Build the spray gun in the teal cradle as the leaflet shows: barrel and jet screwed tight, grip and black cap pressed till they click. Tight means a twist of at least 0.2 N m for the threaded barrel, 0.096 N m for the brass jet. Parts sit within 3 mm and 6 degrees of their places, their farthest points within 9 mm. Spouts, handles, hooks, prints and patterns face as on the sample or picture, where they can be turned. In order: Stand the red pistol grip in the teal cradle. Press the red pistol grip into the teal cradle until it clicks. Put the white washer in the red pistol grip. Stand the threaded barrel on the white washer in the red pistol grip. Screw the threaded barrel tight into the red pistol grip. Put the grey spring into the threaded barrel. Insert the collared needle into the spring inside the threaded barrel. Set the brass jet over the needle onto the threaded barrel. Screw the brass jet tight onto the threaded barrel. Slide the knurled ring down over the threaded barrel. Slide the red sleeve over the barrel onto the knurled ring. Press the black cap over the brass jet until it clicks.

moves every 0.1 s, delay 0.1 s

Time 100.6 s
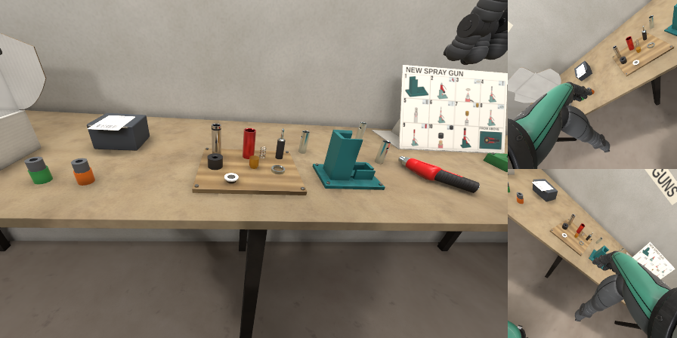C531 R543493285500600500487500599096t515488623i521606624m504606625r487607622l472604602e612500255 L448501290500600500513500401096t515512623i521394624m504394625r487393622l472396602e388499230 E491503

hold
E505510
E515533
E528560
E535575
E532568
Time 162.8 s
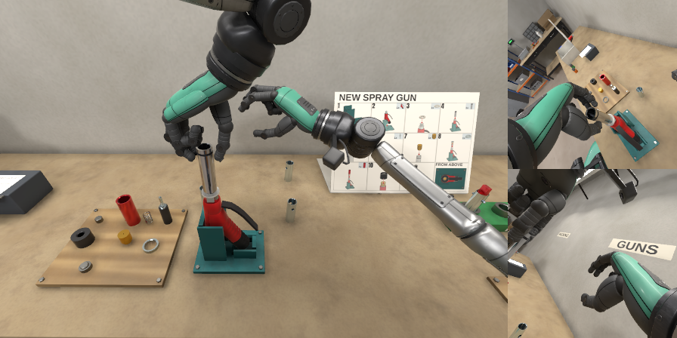C537 R501546364425550543457413525045t515517624i523577625m506577625r490540566l478539559e594568273 L483545328500600501600500499030t514476624i524431625m506431625r490460566l478461559e442486278 E500522

L500499499500475500500i500504500
Lt500497500i500504500m500504500
L500500500500508500500t500497500i500504500
L500500500500523500500t500500501i500505500m500504500
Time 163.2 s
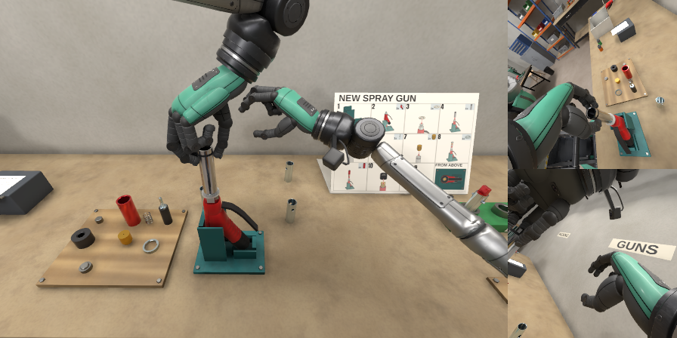C537 R502547364425550543457413525045t515517624i523577625m506577625r490540566l478539559e594568273 L483545328500600500596500528021t515472624i524435625m506435625r490460566l478461559e445488280 E500522

L500500500500537500500t500496499i500502499m500501499e483488489
L500500500500547500500t501489497i499505498m500504498r500500498l501499498
L500499500500553500500t501482494i499507497m500506497r500500497l501499497
L500499500500555500500e458495485
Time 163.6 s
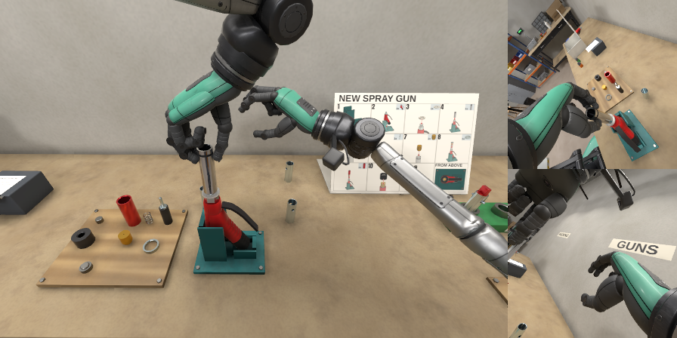C537 R501547364425550543457413525045t515517624i523577625m506577625r490540566l478539559e594568273 L483545328500600500593500464018t516470624i524437625m506436624r490460564l479461558e434484275 E500522

L499498500501555500500t500483495i499508498m500508498r500500497l501499497
L499498500501555500500m500508497r500500497e451506484
L498499501501554500500l500500498
L498499501500554500500r500500497l500500498
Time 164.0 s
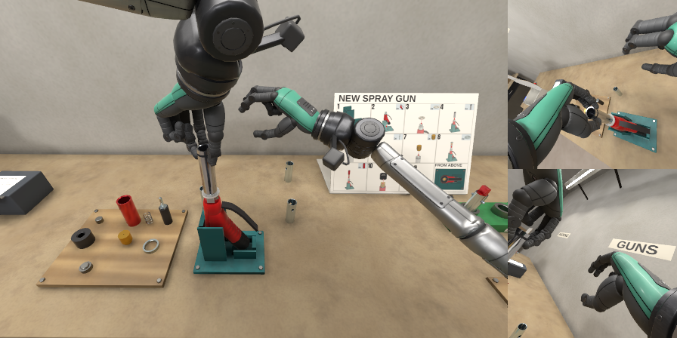C537 R501547364425550543457413525045t515517624i523577625m506577625r490540566l478539559e594568273 L483545328500600500548500412017t516470624i524438625m506437625r490460561l479460555e415486269 E500522

L498499501500554500500e453527487
L498500501500555500500r500499497l500499498
L498500502500554500500
L498500502500553499500e475531496
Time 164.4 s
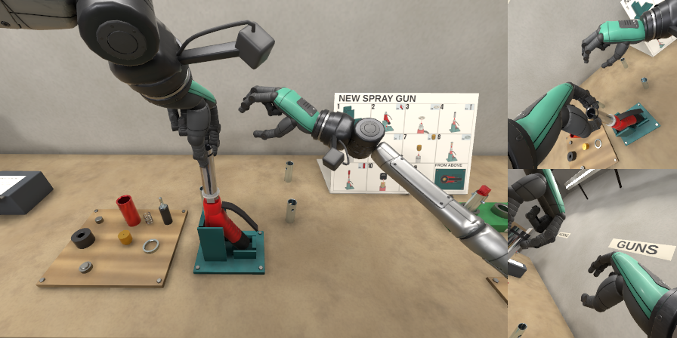C537 R502547364425550543457413525045t515517624i523577625m506577625r490540566l478539559e594568273 L483545328499600500472500404017t516470624i524438625m507437624r490459558l478459553e398499266 E500522

L498500502500552499500r500499498l500499498
L498501503500552499500
L498501503499552500500
L498501502499553500500t498483494r499498499e512520523
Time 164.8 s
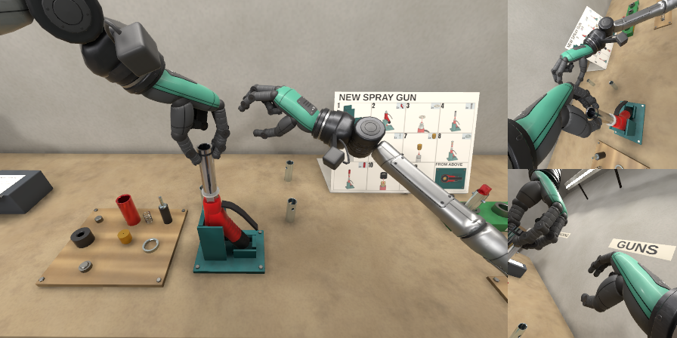C537 R501546364425550543457413525045t515517624i523577625m506577625r490540566l478539559e594568274 L483545328499600501414500449017t518470624i524437625m507437624r490458556l478458551e394509269 E500522

L499501502499555500500
L500502502498555500500e530512531
L500502502498555500500t497485495i498510497
L500501501498555500500e544504531
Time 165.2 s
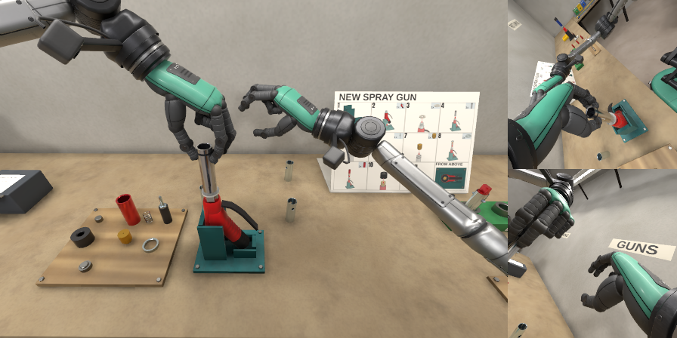C537 R501546364425550543456413525045t515517624i523577625m506577625r490540566l478539559e594568273 L483545328499600501403499523017t518468624i524436625m507437625r490457556l478458551e405515280 E500522

L500502501498551500500
L501501501499543500500
L500501500499529500500
L500501500499514501500
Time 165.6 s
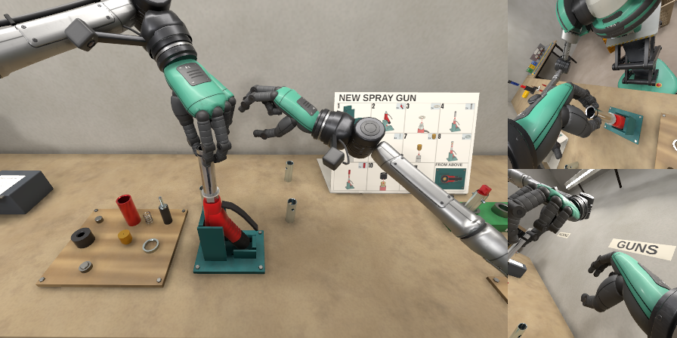C537 R501546364425550543457413525045t515517624i523577625m506577625r490540566l478539559e594568273 L483545328501600501438500579017t517468624i524436625m507436625r489457556l478458551e420516288 E500522

hold
hold
Lt498489497i499507498m500506498
Lt499496499i499502499m500502499
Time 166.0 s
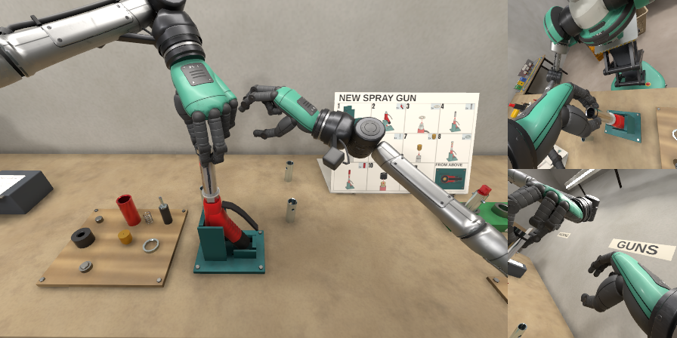C537 R502546364425550543457413525045t515517624i523577625m506577625r490540566l478539559e594568274 L483545328500600501444499583017t516469624i524437625m507436625r489457556l478458551e421516289 E500522

Lt500501500i500499500m500499500
Lt500501500i500499500m500499500
Lt500502500i500498500m500498500
Lt500502500i500498500m500498500
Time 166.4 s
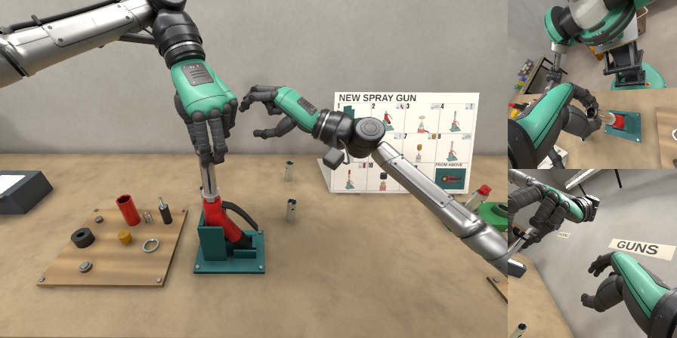C537 R501546364425550543457413525045t515517624i523577625m506577625r490540566l478539559e594568273 L483545328500600501444500583021t516470624i525434625m507434625r489457556l478458551e421516289 E500522

Lt500504500i500496500m500496500
Lt500503500
Lm500498500r500501502l500501501
Lt499502500r500502504l500502504
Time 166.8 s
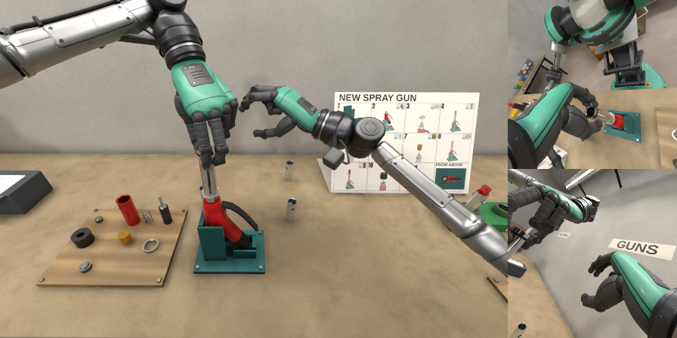C537 R501546364425550543457413525045t515517624i523577625m506577625r490540566l478539559e594568273 L483545328500600500444500583028t516474624i525431625m507430625r490457556l478458551e421516289 E500522

L500500499500498500500i499500500r501503505l501502506
L500500499500487500500r500501506l501500504e488498495
L500500500500473500500t499501500r500501503l501500502
L499499500500459500500r500500502l500500502e464498482
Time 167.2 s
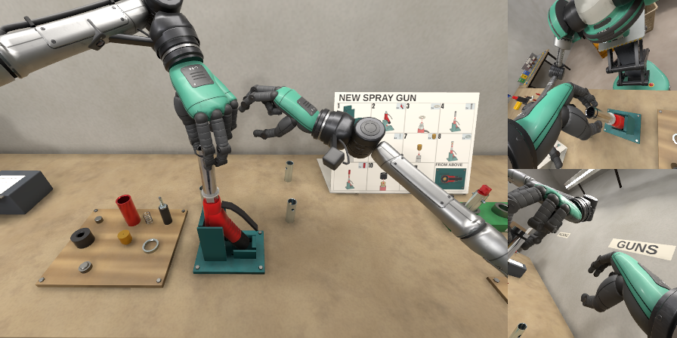C537 R501547364425550543457413525045t515517624i523577625m506577625r490540566l478539559e594568273 L483545328499600501429499571030t515475624i524431625m507430625r490459562l478460556e417516287 E500522

L499499500500450499500r500500502
L499499500500446499500r500500502e457493470
L499498499500445499500r500500502l500500502
L500498499501445499500r500500502
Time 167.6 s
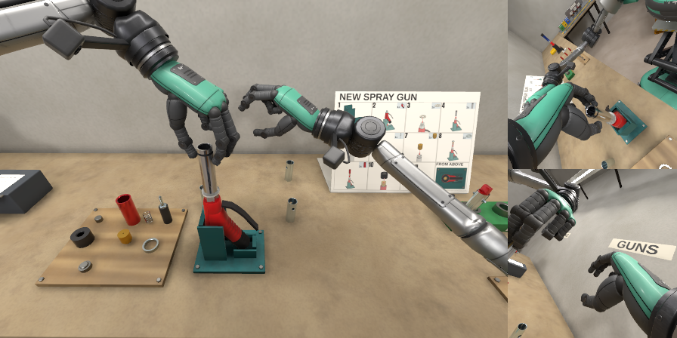C537 R502546364425550543457413525045t515517624i523577625m506577625r490540566l478539559e594568273 L483545328499600500400499495030t515476624i524431625m507430625r490460565l478460558e400513276 E500522

L500499499501445499500l501500501e477483470
L500499499501446499500
L500498499500447499500l501501501
L501499499500448500500e506471488
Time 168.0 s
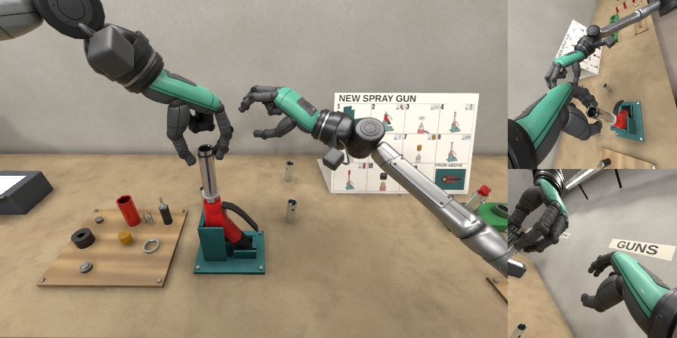C537 R502547364425550543457413525045t515517624i523577625m506577625r490540566l478539559e594568273 L483545328500600500432500427030t515476624i524431625m507430625r490460566l479461559e394506266 E500522

L502498500500448500500
L502498500500447500500
L501499499500445500500e534467506
L500499499500444501500e540473513
